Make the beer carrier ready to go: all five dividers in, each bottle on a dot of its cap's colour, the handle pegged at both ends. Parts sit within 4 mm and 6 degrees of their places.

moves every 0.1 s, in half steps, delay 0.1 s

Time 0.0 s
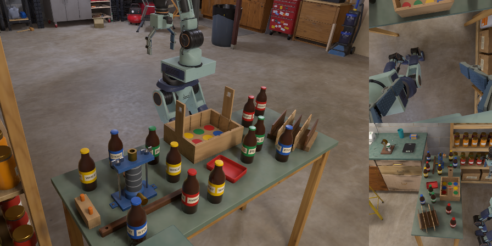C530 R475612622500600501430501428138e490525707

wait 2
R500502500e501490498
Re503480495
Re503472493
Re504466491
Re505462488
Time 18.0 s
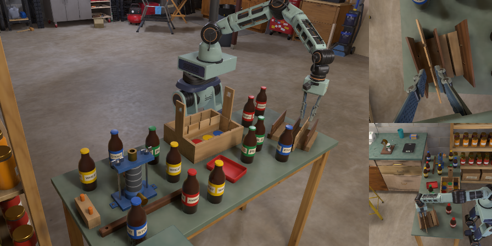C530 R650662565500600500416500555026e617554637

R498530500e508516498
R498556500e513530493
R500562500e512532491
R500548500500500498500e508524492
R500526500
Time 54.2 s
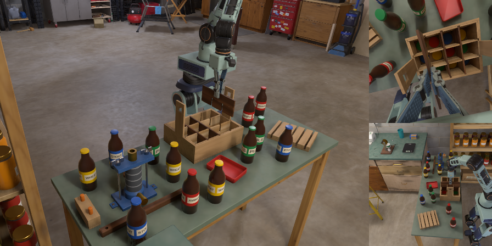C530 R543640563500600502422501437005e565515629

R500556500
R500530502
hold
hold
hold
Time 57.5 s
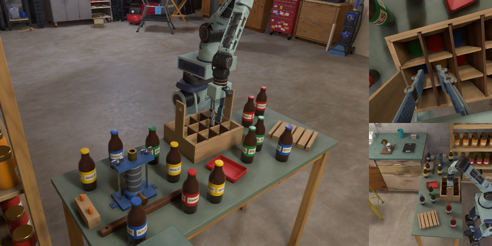C530 R544669561500600501424500435040e570530607

R513468450500468500500
R513470452500464500500
R516472455500462500500
R517476457500462500500
R519478460500464500500
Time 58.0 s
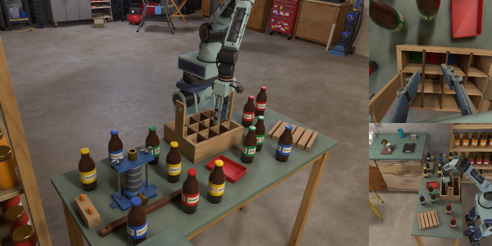C530 R548660548499600501449500414058e569529608

R520478462500464498500e501506496
R520480464500462498500e499506494
R520480464498462500500
R521480466498464500500
R524482470500464500500
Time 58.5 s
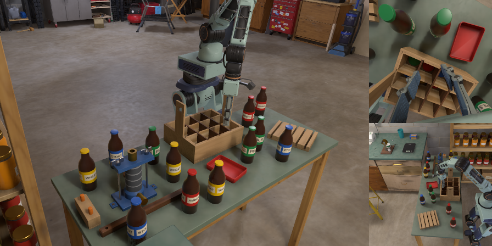C530 R553654538499600501482500402058e568531606

R526482469500462500500
R526480471500462498500
R528480473500462498500
R530480472498464500500
R534480471498464500500
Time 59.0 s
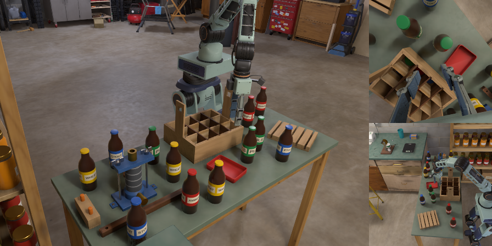C530 R560649530500600501519501402058e567532604

R537480473500464498500
R537480473500464500500
R541478474500464500500
R543478475500466498500
R540484478500470498500e510514491
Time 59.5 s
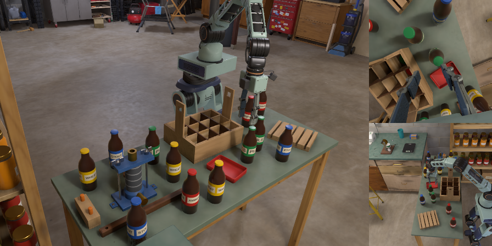C530 R570644523499600500548501412058e567535602

R529498485500480500500
R520510491500490500500
R507510496
hold
hold
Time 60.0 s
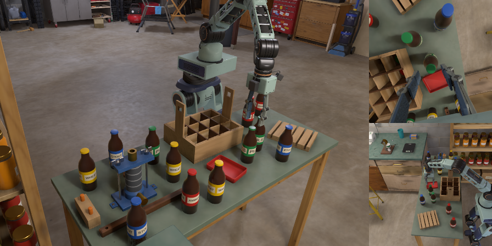C530 R577643519500600501562501421058e570538599

hold
R498526499500498500500
R495550497
R497556497
R498542499
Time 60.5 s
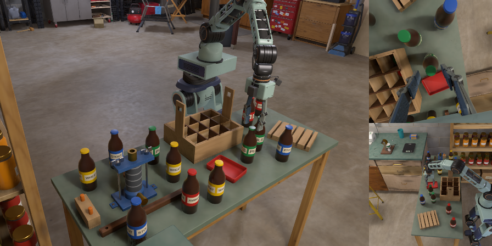C530 R576650519500600501562501422058e570540598

R500522500498500499500
hold
hold
R500500500
R500502500500500500460
R500500500500500500460
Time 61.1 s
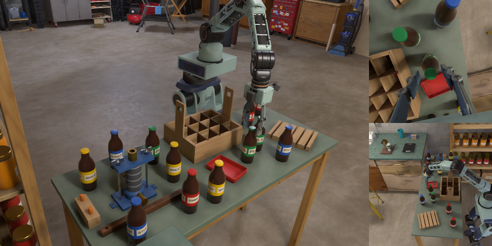C530 R576654519500600500562500422058e570542596

R500500500500500500460
R500500500500500500460
R500500500500500500462
hold
hold
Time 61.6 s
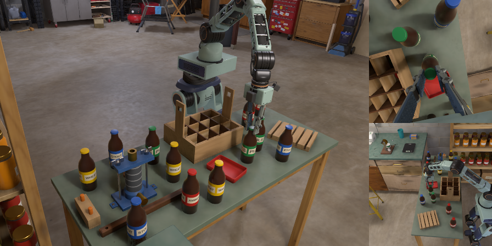C530 R576654519500600500562500422028e570542596

hold
R500496502
R500478502
R499454502
R493426506
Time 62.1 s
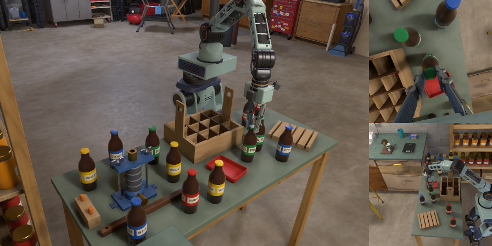C530 R576653519500600500562500422028e569541597

R485408514
R473406527
R464414537e483446549
R452428548
R444442559500500502500
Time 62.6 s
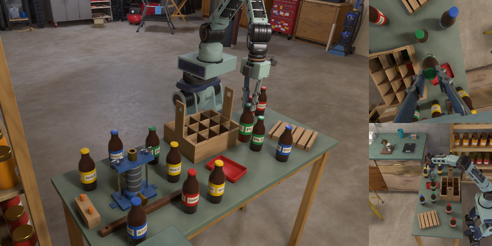C530 R569630526501600499562499422028e565529607

R434456567
R433468571
R431478572
R431484574
R431488572
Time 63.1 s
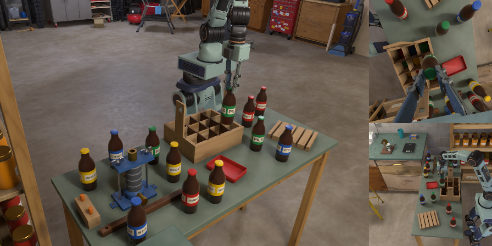C530 R551621545500600499562499422028e556515624

R431490572
R429494572
R431500574
R439508564
R449518553
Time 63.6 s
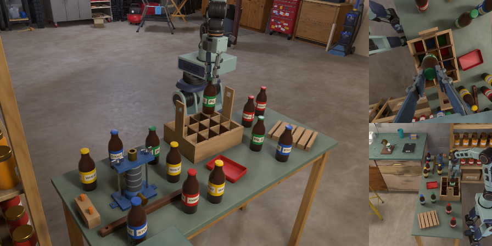C530 R532620565500600499562499422028e545507639

R467528533
R485532516
R495522505
hold
hold
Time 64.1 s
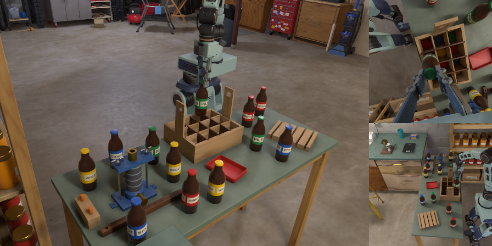C530 R526627571500600500562500422028e543507641

hold
R500510500
R500526500
R500532502
R500530500
R500538502
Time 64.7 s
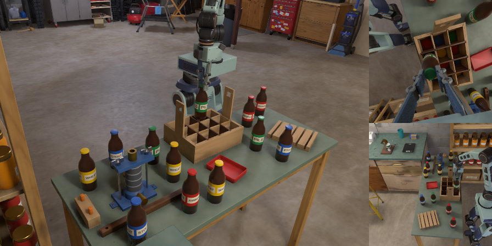C530 R526631571500600500562500422028e544508638

R500550500e515516457
R500560500
R500560500
R499548502
R500532502
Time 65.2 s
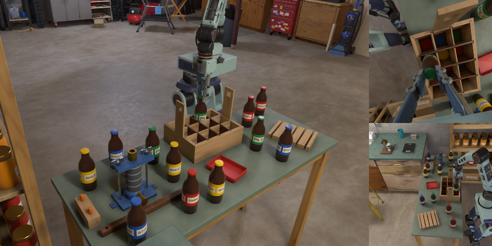C530 R526647571500600500562500422028e547512626

R500514502
hold
hold
R500500500502500500530
hold
